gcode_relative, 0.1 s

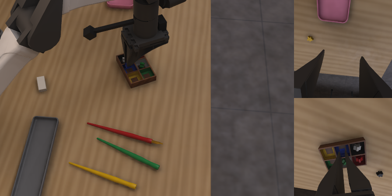R 377 -11 841, 0 0 -100, -54 84 0, 9. L 397 296 906, 0 -2 -100, 2 100 -2, 75. Camera 520 -741 1683, -8 59 -80, 99 15 2

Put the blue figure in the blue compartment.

T1 G91 G1 X0.1 Y-0.2 Z-1.9 A0.1 B-0.1 C0.1 S6.1
